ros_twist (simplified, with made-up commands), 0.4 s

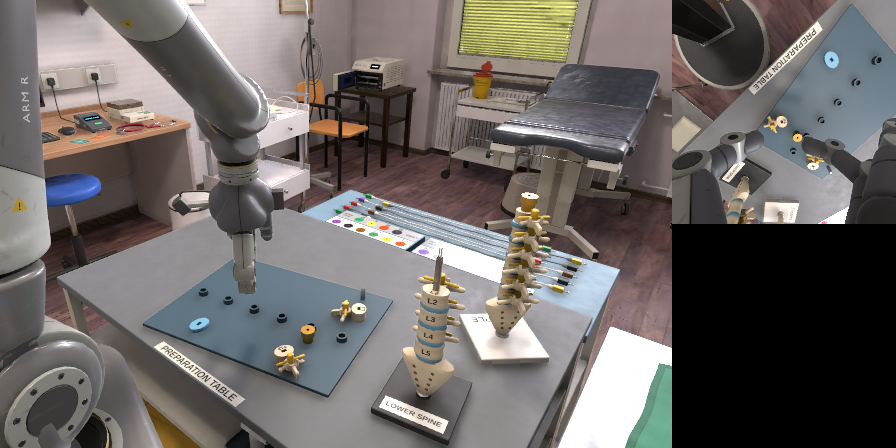R 389 234 980, 3 2 -100, 46 89 4, 46, tips 0 -37 165, 30 124 158, 0 32 159, -30 120 161. Base. Camera 111 -409 1405, 52 74 -43, 82 -57 1

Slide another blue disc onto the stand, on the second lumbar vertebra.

twist: {linear: {x: -0.053, y: 0.158, z: -0.081}, angular: {x: -0.01, y: 0.01, z: -0.56}}
gripper: {position: 0.048}
thumb: {thumb_x: 0.000, thumb_y: 0.005, thumb_z: -0.011}
index: {index_x: 0.000, index_y: 0.000, index_z: -0.002}
middle: {middle_x: 0.000, middle_y: -0.002, middle_z: -0.001}
ring: {ring_x: 0.000, ring_y: 0.002, ring_z: 0.000}
cmd_vel: {linear: {x: 0.000, y: 0.000}, angular: {z: 0.000}}
